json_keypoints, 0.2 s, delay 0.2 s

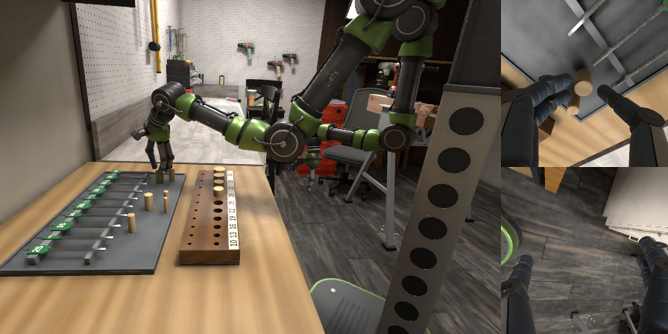R 416 -230 691, 37 -5 -93, 84 -41 36, 126, tips 0 -75 146, 12 74 147, -12 74 147. L 631 392 855, 1 0 -100, 100 -9 1, 31, tips 0 25 146, 12 -24 146, -12 -24 147. Base. Camera -89 927 1177, 53 -78 -34, -81 -58 6
{"right": {"points": [371.3, -223.9, 802.5, 354.7, -199.9, 665.0, 477.4, -259.4, 717.5], "thumb": [0.0, -74.9, 145.6], "index": [11.5, 73.7, 146.7], "middle": [-11.5, 73.7, 146.7]}, "left": {"points": [630.5, 391.8, 975.1, 656.9, 389.5, 855.3, 605.8, 394.1, 854.9], "thumb": [0.0, 24.6, 145.6], "index": [11.5, -24.0, 146.2], "middle": [-11.5, -23.6, 146.7]}, "base": [0.0, 0.0, 0.000]}

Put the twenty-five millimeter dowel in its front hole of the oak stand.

{"right": {"points": [371.3, -223.8, 802.4, 354.7, -200.0, 665.0, 477.4, -259.4, 717.5], "index": [11.5, 73.6, 146.7], "middle": [-11.5, 73.6, 146.7]}, "left": {"points": [630.2, 391.6, 963.5, 656.5, 389.4, 843.7, 605.6, 394.0, 843.4], "thumb": [0.0, 23.8, 145.2], "index": [11.5, -23.3, 146.2], "middle": [-11.5, -23.4, 146.8]}}
